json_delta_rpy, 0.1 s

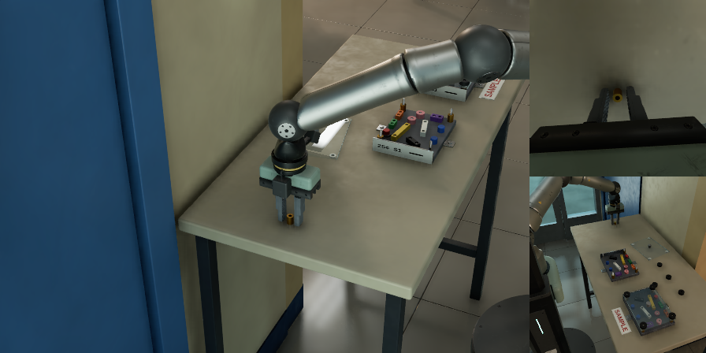R 457 -528 816, 0 0 -100, 3 100 0, 26. Camera 1689 48 1849, -73 -38 -57, -44 90 -3

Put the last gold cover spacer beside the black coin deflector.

{"arm": {"rotation": {"roll": 0.0, "pitch": 0.0, "yaw": -0.2}, "grip": 0.00}}
